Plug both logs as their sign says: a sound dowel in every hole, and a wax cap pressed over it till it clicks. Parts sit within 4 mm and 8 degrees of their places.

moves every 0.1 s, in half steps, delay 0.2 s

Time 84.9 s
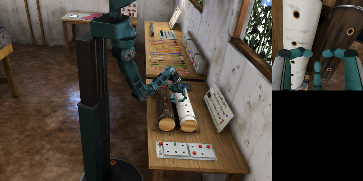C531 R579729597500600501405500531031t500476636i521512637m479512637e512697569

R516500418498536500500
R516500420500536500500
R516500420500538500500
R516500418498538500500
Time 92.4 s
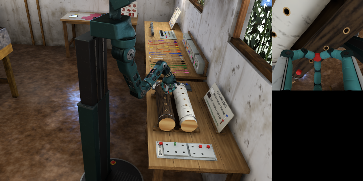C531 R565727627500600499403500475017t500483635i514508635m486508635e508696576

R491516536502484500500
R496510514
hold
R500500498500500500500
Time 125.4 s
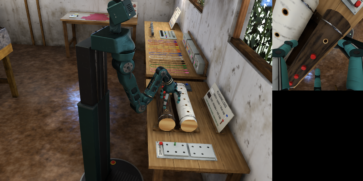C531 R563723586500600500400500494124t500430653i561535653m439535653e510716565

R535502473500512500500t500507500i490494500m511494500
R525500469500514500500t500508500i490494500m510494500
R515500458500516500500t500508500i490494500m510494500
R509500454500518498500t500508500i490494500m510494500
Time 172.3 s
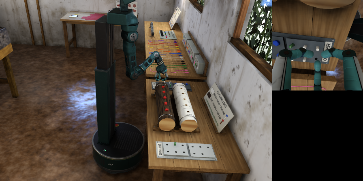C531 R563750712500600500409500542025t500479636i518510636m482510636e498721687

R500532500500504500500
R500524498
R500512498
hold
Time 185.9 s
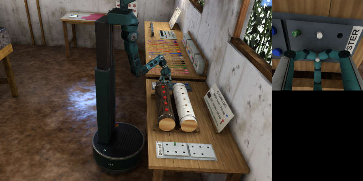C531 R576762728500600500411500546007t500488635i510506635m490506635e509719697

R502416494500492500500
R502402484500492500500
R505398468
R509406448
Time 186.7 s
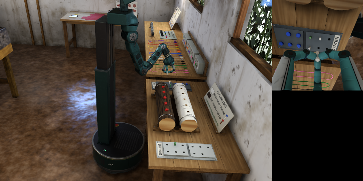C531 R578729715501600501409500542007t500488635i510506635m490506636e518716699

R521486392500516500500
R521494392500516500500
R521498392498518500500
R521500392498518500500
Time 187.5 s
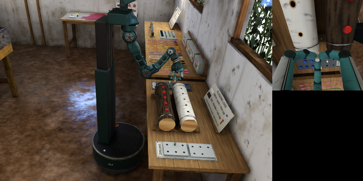C531 R588723669499600500422499562007t500488635i510506635m490506635e528713682

R521500392500518500500
R521500392498518500500
R521500392498518500500
R521500394498518498500
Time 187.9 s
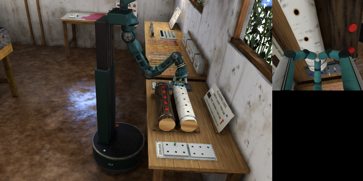C531 R593723645500600501431499573007t500488635i510506635m490506635e533710672

R521502396498518498500
R516508414498514500500
R511516442498510500500
R507516472498506498500
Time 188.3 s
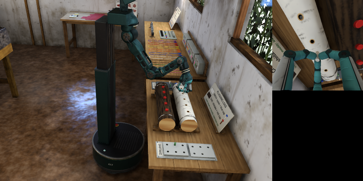C531 R598724623500600500442499581007t500488635i510506635m490506635e538704661

R502508490
hold
R500500502500500500500
hold
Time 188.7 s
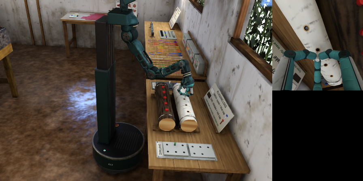C531 R599727617500600500445500583007t500488635i510506635m490506635e539702658

hold
hold
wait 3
R500504500
R500508500
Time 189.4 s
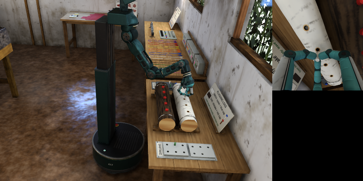C531 R599727617500600500445500583007t500488635i510506635m490506635e539702658

R498512502
R498512502
R500512502
R500512500
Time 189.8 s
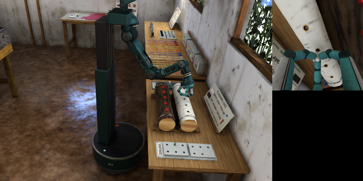C531 R599728617500600500445500583007t500488635i510506635m490506635e538703658

R500512500
R500512500
R500512500
R500510500
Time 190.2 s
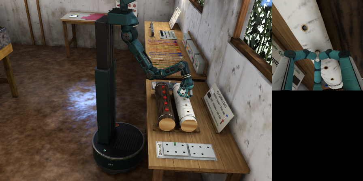C531 R599731617500600500445500583007t500488635i510506635m490506635e537704659

R500510500
R500512500
R500512500
R500508500
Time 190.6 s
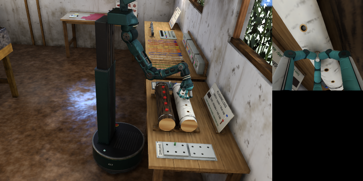C531 R599733617500600500445500583007t500488635i510506635m490506635e536705659

hold
hold
R500500500t500504498m507495494
hold
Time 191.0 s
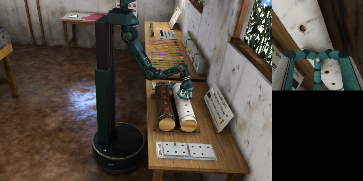C531 R599735617500600500445500583007t500488635i510506635m490506635e536705659

Rt500502499i496497497m504497497
Rt500500499i499500500m501500500
Rt500499500i501500500m499500500
Rt500498500i502501500m499501500
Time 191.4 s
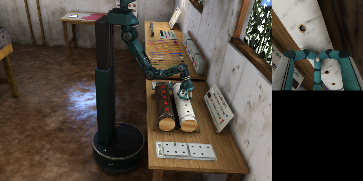C531 R599735617500600500445500583008t500488635i510506636m490506636e536705659

Rt500498500m498501500
Rt500497500i502501500m498501500
Rt500494500i506503500m494503500
hold
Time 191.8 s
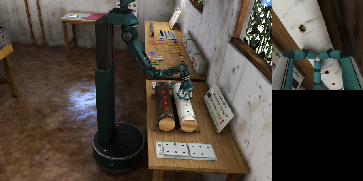C531 R599735617500600500445500583012t500485636i512507636m488507636e536705659

hold
Rt500498501
Ri501501501
hold
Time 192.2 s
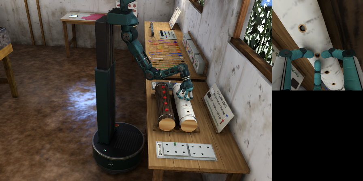C531 R599735617500600500445500583024t500479636i518510636m482510636e536705659

R500492500
R500476502m499500500
R496468516
R491474538
R484484564500496500500
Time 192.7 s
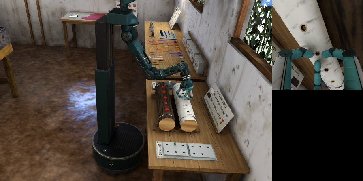C531 R599732618500600500445500583025t500478637i518510637m482510636e536704659

R480492586500494500500
R477496597500492502500
R477500601500492502500
R477502601502490500500
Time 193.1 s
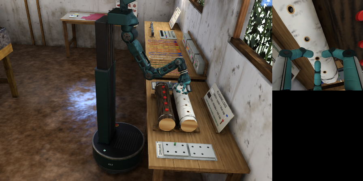C531 R595728632501600499442501581026t500478637i518510637m482511636e534708665

R475502601502488500500
R475500601502486502500
R477500601502486502500
R477500601500484500500
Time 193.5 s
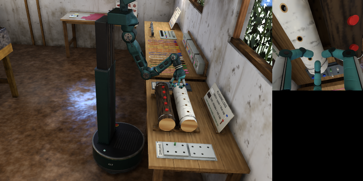C531 R590729654501600500436501577026t500479637i518510637m482511636e528713675

R477500601500484500500
R477500601502482502500
R477500599502480502500
R477504599502480500500
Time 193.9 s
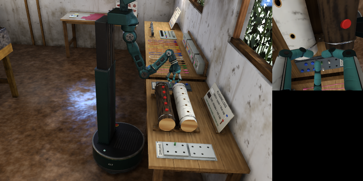C531 R584728676501600499427501568026t500479637i518510637m482511636e523715684

R477508599502480500500
R478522595502480502500
R480544586500482502500
R484568570500486500500
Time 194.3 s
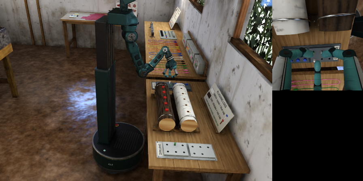C531 R579730698501600500418501557026t500479637i518510637m482511636e519717691

R489584550502492500500
R491590530
R496584516
R498568508
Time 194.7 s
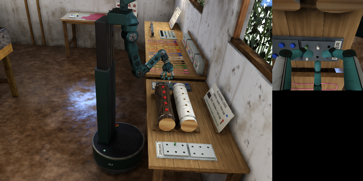C531 R576745711499600499413500549026t500479637i518510637m482511636e511719693

R500548502502502498500
R502534500
R500528498500502498500
R498520498
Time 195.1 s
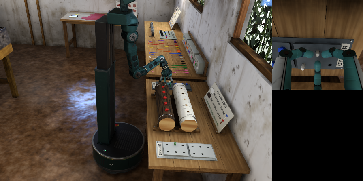C531 R575758713500600500413500550026t500479637i518510637m482511636e505720691

R500510500
hold
hold
R500498500
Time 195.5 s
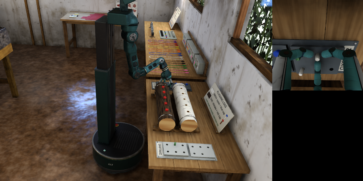C531 R575762713500600500414500550026t500479637i518510637m482511636e504720690

hold
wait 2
R500500498t500505500i495497500m504498501
hold
Rt500505500m504498500
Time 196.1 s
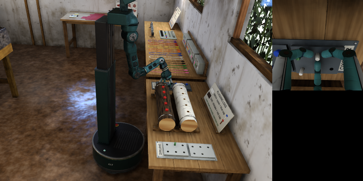C531 R575762713501600500414500550026t500479637i518510637m482511636e504720690

Rt500504500i495497500m505497500
Rt500504500i495497500m505497500
Rt500504500i495497500m505497500
Rt500504500i495497500m505497500
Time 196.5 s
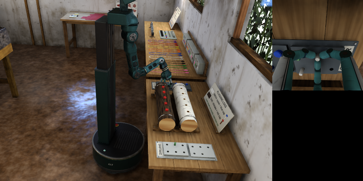C531 R575762713501600500414500550013t500485637i512507637m487508637e504720690

Rt500501498i497498497m503498497
Rt500503496i494496494m506496494
R500498500t500506494i491495491m509495491
R500482500t500506496i492495493m508495493
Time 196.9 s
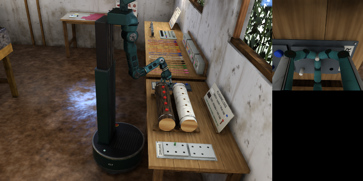C531 R575762713501600500414500550008t500487637i510506637m489506637e504720690

R502458500500498502500t500505497
R502432498500496502500
R502412494500494500500
R504402488
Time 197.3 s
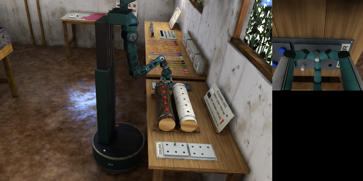C531 R575756713500600500413500550007t500487635i509505636m490506636e505720691

R505400478
R511408462500504502500
R517418444500510502500
R524440425498514502500
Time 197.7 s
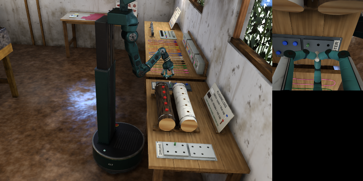C531 R576735709501600501412500548007t500487635i509505636m490506636e512718694

R528462409498516500500
R529484403500516500500
R529496401500516500500
R531500399498516500500
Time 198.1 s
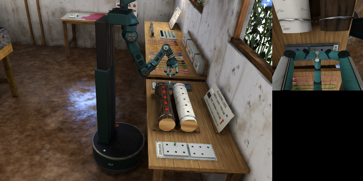C531 R582723692500600500418500557007t500487635i509505636m490506636e523715692

R533500399498516500500
R531500401498514500500
R531500401498512500500
R531500399500512498500
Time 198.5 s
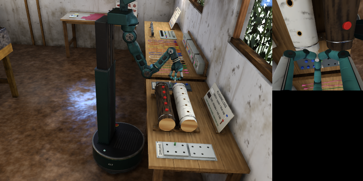C531 R589723671499600500425499566007t500487635i509505636m490506636e529713683

R531500401500510498500
R528502405498508500500
R526506413498508500500
R520512436
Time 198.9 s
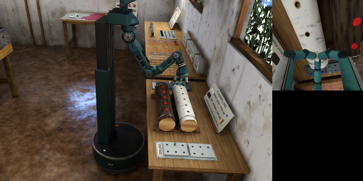C531 R596724649500600501430499572007t500487635i509505636m490506636e534709674

R511516462
R504512484
hold
hold
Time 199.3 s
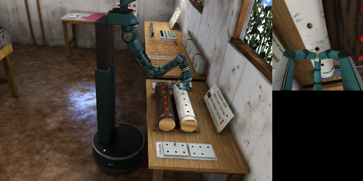C531 R599726637499600500433499574007t500487635i509505636m490506636e537706667

hold
hold
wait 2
R498502500
R498506500
